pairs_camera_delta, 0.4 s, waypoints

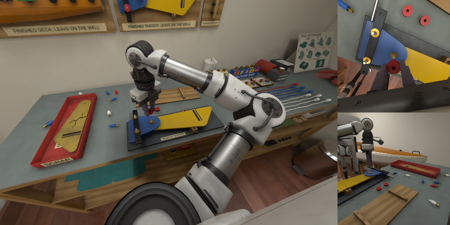R -81 -7 490, 0 71 71, 62 -56 55, 27. Base. Camera 474, 0 -71 -71

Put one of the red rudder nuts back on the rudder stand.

position x=+0 y=+25 z=+26 rotation rx=-0.1 ry=-6.0 rz=-6.0 grip=-27 | base forward=+0 left=+0 turn_left=+0.0
